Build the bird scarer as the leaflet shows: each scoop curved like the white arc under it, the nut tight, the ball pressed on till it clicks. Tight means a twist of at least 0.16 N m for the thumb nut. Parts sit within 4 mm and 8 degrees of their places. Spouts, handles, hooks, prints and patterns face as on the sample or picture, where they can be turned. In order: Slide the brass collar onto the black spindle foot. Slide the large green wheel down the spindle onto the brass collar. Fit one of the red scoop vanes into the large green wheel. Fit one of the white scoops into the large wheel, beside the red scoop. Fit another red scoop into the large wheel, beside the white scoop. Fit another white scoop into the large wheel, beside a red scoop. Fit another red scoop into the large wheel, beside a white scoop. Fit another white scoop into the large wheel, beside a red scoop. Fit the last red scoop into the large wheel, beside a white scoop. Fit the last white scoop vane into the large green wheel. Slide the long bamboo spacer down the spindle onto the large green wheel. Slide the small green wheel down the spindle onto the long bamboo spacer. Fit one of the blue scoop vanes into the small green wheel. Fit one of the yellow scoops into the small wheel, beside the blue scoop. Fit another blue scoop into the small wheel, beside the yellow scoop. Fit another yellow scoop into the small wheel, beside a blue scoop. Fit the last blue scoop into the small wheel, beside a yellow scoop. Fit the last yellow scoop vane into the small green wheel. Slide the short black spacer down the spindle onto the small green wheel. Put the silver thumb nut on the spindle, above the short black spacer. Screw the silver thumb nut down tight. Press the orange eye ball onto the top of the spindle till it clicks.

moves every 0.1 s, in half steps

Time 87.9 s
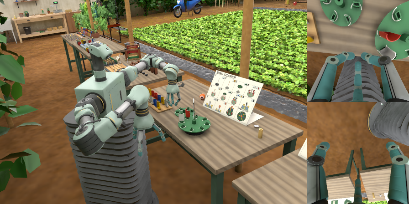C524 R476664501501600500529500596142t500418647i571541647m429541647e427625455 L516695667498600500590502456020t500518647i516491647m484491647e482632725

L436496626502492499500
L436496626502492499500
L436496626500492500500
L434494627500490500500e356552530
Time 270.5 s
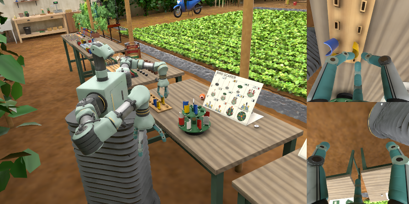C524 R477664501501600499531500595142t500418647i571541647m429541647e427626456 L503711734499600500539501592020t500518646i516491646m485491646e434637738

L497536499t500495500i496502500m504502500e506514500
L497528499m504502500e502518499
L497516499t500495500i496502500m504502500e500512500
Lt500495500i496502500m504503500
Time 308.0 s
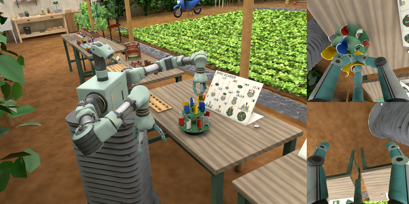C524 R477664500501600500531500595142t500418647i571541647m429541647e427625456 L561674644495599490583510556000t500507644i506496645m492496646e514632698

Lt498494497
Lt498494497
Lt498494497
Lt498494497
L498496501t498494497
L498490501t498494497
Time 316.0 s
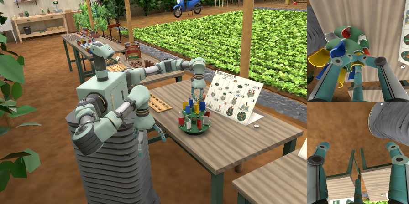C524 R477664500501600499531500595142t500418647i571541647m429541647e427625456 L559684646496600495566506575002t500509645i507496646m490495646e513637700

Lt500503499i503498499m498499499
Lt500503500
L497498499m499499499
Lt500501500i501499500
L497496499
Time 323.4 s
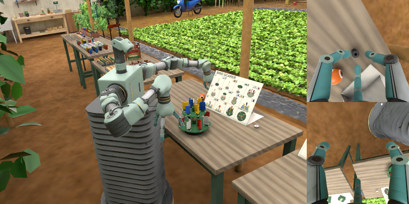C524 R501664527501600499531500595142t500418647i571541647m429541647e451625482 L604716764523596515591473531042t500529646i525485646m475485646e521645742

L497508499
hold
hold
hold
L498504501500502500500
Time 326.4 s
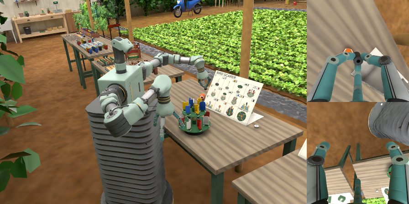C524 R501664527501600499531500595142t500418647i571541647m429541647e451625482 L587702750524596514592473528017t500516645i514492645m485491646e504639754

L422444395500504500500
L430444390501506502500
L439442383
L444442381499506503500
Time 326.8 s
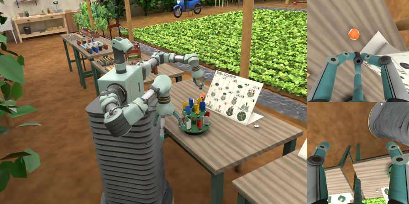C524 R501664527501600499531500595142t500418647i571541647m429541647e451625482 L575693732524596514593473525017t500516645i514492645m485491646e499637757

L450442380
L454442378498504501500i481509490m520511488
Re503502501 L456444378498504501500e558486471
L458444377500506500500
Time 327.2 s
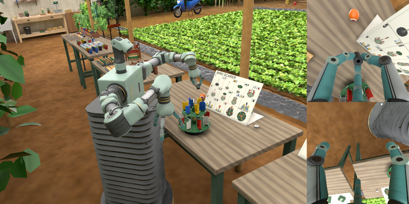C524 R501664527501600499531500595142t500418647i571541647m429541647e451625482 L568684711525596513593473523017t500516645i514492646m485491646e505636754

L460444376
L463444375500504500500
L465444375499504503500
L465442375498506501500
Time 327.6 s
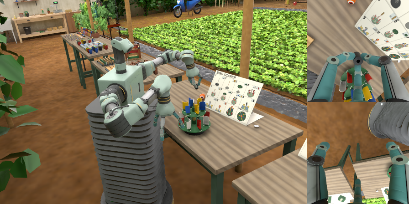C524 R501664527501600499531500595142t500418647i571541647m429541647e451626482 L562675690525596513594473521017t500516645i514492646m485491646e518632746

L466442376
L466444376500504500500
L470444375500504500500e583446393
L469444373e576440385
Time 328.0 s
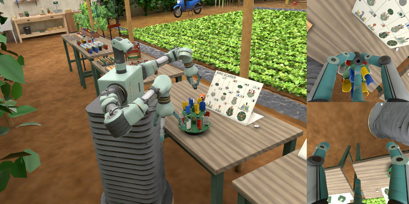C524 R501664527500600499531500595142t500418647i571541647m429541647e451626482 L556666669525596512594473518017t500516645i514492646m485491646e533625730

L472444375500506500500e566438380
L472446375e556440376
L473450378498506501500e542438379
L473460387e534450386
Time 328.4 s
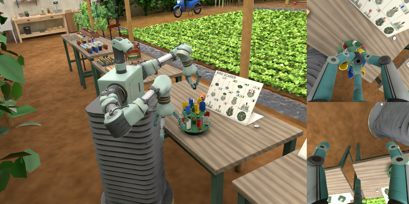C524 R501664527501600499531500595142t500418647i571541647m429541647e451626482 L552657648526596511595473516017t500516645i514492646m485491646e543614710

L478478406498504501500e527472403
L483498428i481508489
L490514455
L494522477
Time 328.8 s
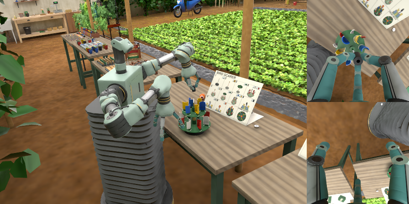C524 R501664527501600500531500595142t500418647i571541647m429541647e451626482 L549655633526596511595473514017t500516645i514492646m485491646e547611695

hold
L498508501
L497500503
hold
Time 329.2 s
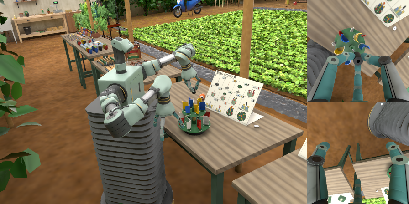C524 R501664527501600500531500595142t500418647i571541647m429541647e451626482 L549657632526596510595473514017t500516645i514492646m485491646e548612694

hold
hold
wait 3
L500500506
hold
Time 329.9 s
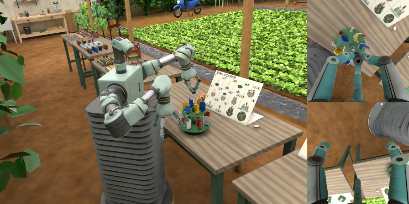C524 R501664527501600500531500595142t500418647i571541647m429541647e451626482 L549658633526596510595473514017t500516645i514492646m485491646e548612694

hold
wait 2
L499506504499500503500
L498516507498500507500t500488494m521510487
L499532509497500509500
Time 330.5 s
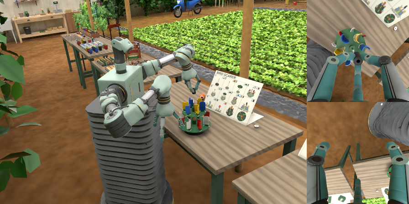C524 R501664527501600500531500595142t500418647i571541647m429541647e451626482 L549659633524596510596474514017t500516645i514492646m485491646e548614695

L499542509497500509500
L500542506
L499534504
L499526503
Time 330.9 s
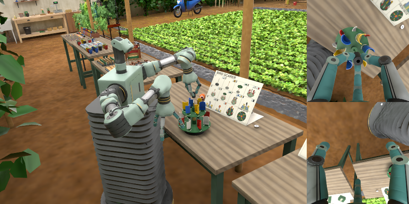C524 R501664527501600500531500595142t500418647i571541647m429541647e451626482 L549666634520598508597479515017t500516645i514492646m485491646e549620697

L496524501
L498530501
L499540503
L499550503t500486494i482509490m518510490
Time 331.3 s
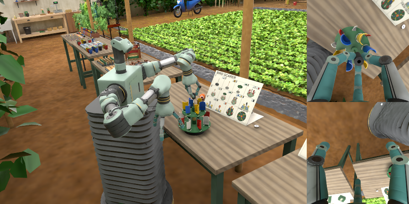C524 R501664527501600500531500595142t500418647i571541647m429541647e451626482 L549669634521597508596478515017t500518646i514495645m487492644e549622697

L501556502
L501552502t500485493i482506490m515514490
L499550504i482502492
L500538506t500494497i489502495m512509493
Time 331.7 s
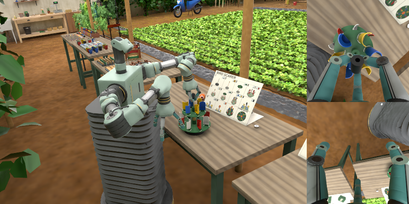C524 R501664527501600500531500595142t500418647i571541647m429541647e451626482 L549678633520598508597479515000t500508642i507501640m492495641e550628697

L500534506m512507494
Lm512507494
Li489500495
L502520508
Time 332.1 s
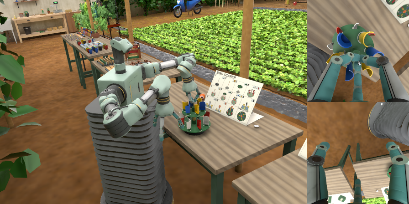C524 R500664527501600500531500595142t500418647i571541647m429541647e451626482 L549679633521597507596478515001t500509642i507503640m493496639e550630698

Lm510506496
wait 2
L501516508
L501512508
L500508506
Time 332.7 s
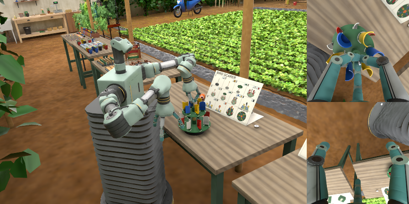C524 R501664527501600500531500595142t500418647i571541647m429541647e452626482 L549679633521598507596478515001t500509642i507503640m493496639e550630698

L499502504
L499500504
L499496503t500495497i492501496m508505497
Lt500498499i497500499m503502499
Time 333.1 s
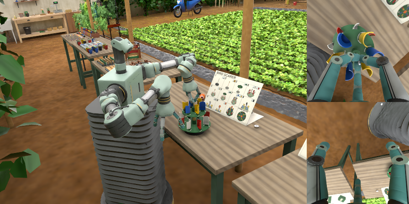C524 R501664527501600500531500595142t500418647i571541647m429541647e451626482 L549679633520598508597479515001t500509643i508503641m493495641e550629697

Lt500501500i501500500m500500499
Lt500502500i502499500m498499499
Lt500503500i503498500m497499500
Lt500504500i503498500m497499500
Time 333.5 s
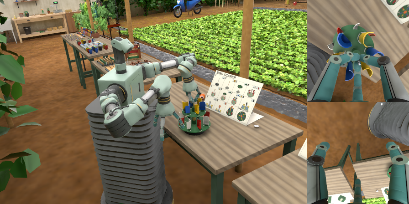C524 R501664527501600500530500595142t500418647i571541647m429541647e451626482 L549679633520598508597479515006t500512643i510502641m491494640e550629697

hold
Lt500503501i504497501m498499501
Lt500505502i506493503m496498503
L497492503t500506503i506491504m494496505
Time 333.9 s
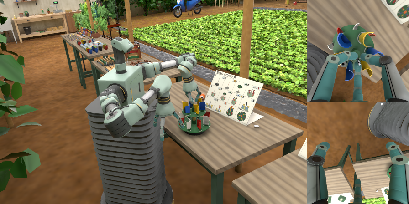C524 R501664527501600500531500595142t500418647i571541647m429541647e451626482 L549679633520598508597479515015t500517644i515497643m488493642e550629697

L499486503t500506502i505492504m493496504
L499482503t500504502i504494503m494497503
L498480501t500503501
Li502498501
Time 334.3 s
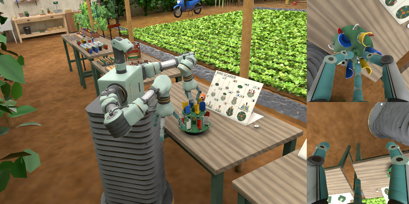C524 R501664527501600500531500595142t500418647i571541647m429541647e451626482 L549677633520598508597479515028t500522646i519490646m481489646e550627697

Lm499499501
hold
Li500499500
hold
L499496503t500504500i504497500m496498500
L499488503t500513500i511493500m489494500
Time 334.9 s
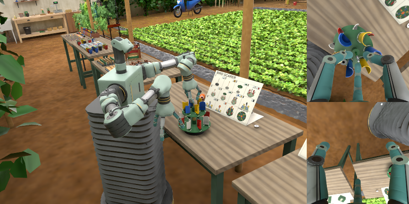C524 R501664527501600500531500595142t500418647i571541647m429541647e451626482 L549676633520598508597479515033t500525647i521488647m479488647e550627697

L496476501t500515500i513493500m487493500
L487460500498498501500i510494500
L478450497496496501500
L465452495491490505500
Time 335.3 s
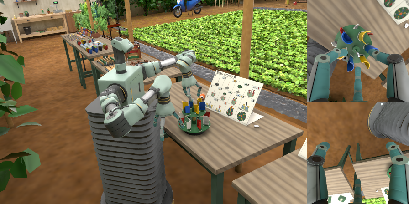C524 R501664527501600500531500595142t500418647i571541647m429541647e451626482 L547670633520598507596479516060t500538647i533481647m467481647e549623696

L453466492486484509500
L444492491484478509500
L444516489484478509500
L448536490490484508500
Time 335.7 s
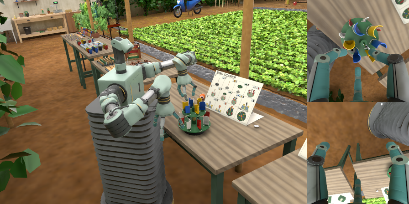C524 R501664527501600500531500595142t500418647i571541647m429541647e451626482 L538669631514599501595486529061t500538647i533481647m467481647e550626695

L455544490493490504500
L467542494e508548485
L478534497
L487520500
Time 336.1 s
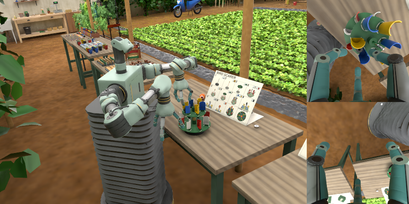C524 R501664527501600500531500595142t500418647i571541647m429541647e451626482 L533676629513599499594488532061t500538647i533481647m467481647e551634692

hold
hold
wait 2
L499506503
L497514503
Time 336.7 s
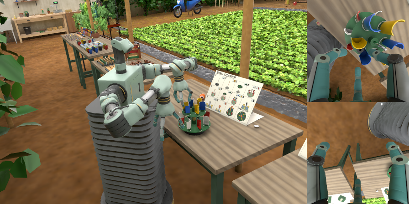C524 R501664527501600500531500595142t500418647i571541647m429541647e451626482 L532677629513599499594488532061t500538647i533481647m467481647e552635692

L497524503
L497526503
L499530503
L499528503
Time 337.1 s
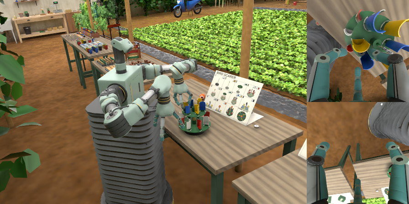C524 R501664527501600500531500595142t500418647i571541647m429541647e451626482 L532682629513599499594488532061t500538647i533481647m467481647e551638692

L499530503
L499528503
L497530503501502502500
L496528501
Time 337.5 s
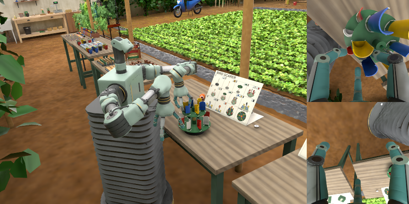C524 R501664527501600500531500595142t500418647i571541647m429541647e451626482 L532687629513599500594488532061t500538647i533481647m467481647e551642693

L498526501
L498522501
hold
L499506503
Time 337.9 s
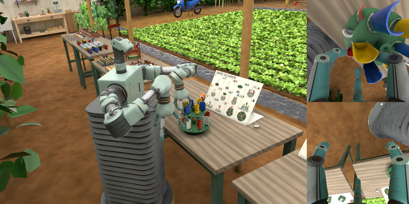C524 R501664527501600500531500595142t500418647i571541647m429541647e451626482 L532691629512599500594489531061t500538647i533481647m467481647e551645693

hold
L499498503
hold
Lt500496500i496502500m504502500
Lt500495500i496503500m505503500
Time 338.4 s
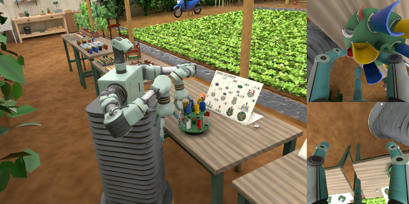C524 R501664527501600500531500595142t500418647i571541647m429541647e451626482 L532691629512599500594489531057t500536647i532482647m468482647e551645693

Lt500495500i496503500
Lt500495500i496503500m505503500
Lt500495500i496502500m505503500
Lt500495500i495502500m505503500
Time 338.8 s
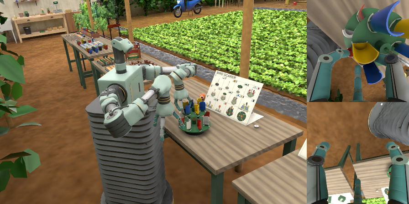C524 R501664527501600500531500595142t500418647i571541647m429541647e451626482 L532691629512599500594488531045t500530647i527485647m474485647e551645693

Lt500495500i495502500m505503500
Lt500495500i496502500m505503500
Lt500495500i496503500m505503500
Lt500495500i496503500m505503500
